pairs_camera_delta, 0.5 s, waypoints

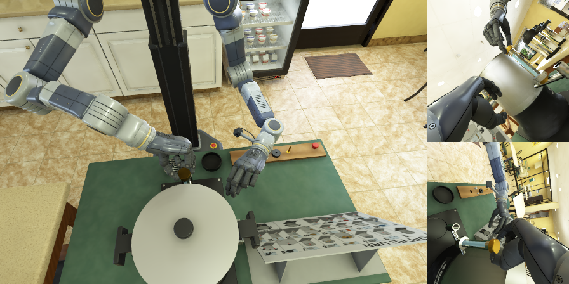R -78 81 588, 22 87 43, 90 -36 25, 16, tips 14 25 124, 15 68 125, 6 43 66, -10 40 58, -21 40 53. L 64 145 660, -31 95 7, 45 9 89, 35, tips 15 -21 124, 24 -71 126, 7 -72 125, -10 -40 66, -21 -39 60. Base. Camera 807, -2 -59 -81

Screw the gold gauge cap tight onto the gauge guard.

R: position x=+3 y=-1 z=+1 rotation rx=+0.4 ry=+27.7 rz=+37.5 grip=-14 thumb thumb_x=+3 thumb_y=+12 thumb_z=-2 index index_x=+1 index_y=-10 index_z=-2 middle middle_x=+0 middle_y=+1 middle_z=-3 ring ring_x=-1 ring_y=+2 ring_z=-2 little little_x=+0 little_y=+1 little_z=-1 | L: position x=+0 y=+0 z=+0 rotation rx=+0.0 ry=+0.0 rz=-0.1 grip=+1 thumb thumb_x=+0 thumb_y=+0 thumb_z=+0 index index_x=+0 index_y=+0 index_z=+0 middle middle_x=+0 middle_y=+0 middle_z=+0 ring ring_x=+0 ring_y=+0 ring_z=-1 little little_x=+0 little_y=+0 little_z=-1 | base forward=+0 left=+0 turn_left=+0.0
